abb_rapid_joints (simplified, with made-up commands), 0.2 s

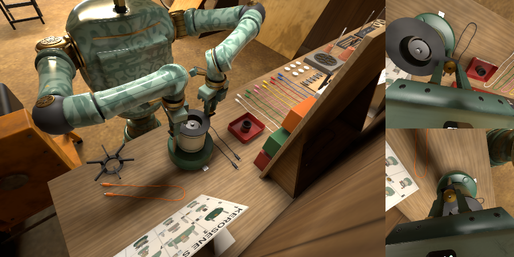R joints 100 18 -85 100 -125 118 144, 424 -31 218, 0 0 -100, -98 19 0, 29. L joints 117 35 -105 110 -104 98 -130, 425 133 220, 0 0 -100, -14 99 0, 29. Torso joints 378. Base. Camera 782 -257 746, -47 41 -78, 60 80 6
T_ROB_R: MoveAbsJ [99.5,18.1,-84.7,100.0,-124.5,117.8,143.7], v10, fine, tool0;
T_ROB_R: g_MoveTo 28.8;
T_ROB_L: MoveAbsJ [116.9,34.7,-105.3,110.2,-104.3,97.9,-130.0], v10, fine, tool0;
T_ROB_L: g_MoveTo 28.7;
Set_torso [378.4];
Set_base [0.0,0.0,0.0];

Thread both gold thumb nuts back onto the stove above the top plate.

T_ROB_R: MoveAbsJ [98.1,17.9,-83.1,99.9,-127.0,120.1,158.4], v40, fine, tool0;
T_ROB_R: g_MoveTo 18.9;
T_ROB_L: MoveAbsJ [117.5,34.6,-106.4,110.3,-103.4,96.8,-145.7], v30, fine, tool0;
T_ROB_L: g_MoveTo 18.9;
Set_base [-0.1,0.0,0.0];
